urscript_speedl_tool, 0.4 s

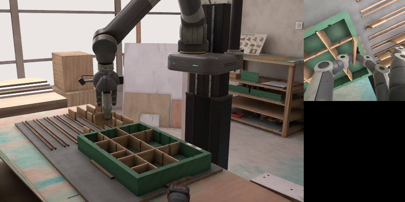R -176 353 1190, -2 99 12, -16 -13 98, 2, tips 0 -14 175, 30 106 171, 0 11 177, -30 108 170. Base. Camera 502, 0 25 97, 100 0 0

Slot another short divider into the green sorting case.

speedl(in_tool([-0.019, -0.259, -0.029, 0.00, 0.10, -0.84]), a=5)
rq_move(255)
set_thumb([0.000, 0.000, 0.000])
set_index([0.000, 0.000, 0.000])
set_middle([0.000, 0.000, 0.000])
set_ring([0.000, 0.000, 0.000])
set_base([0.000, 0.000, 0.000])
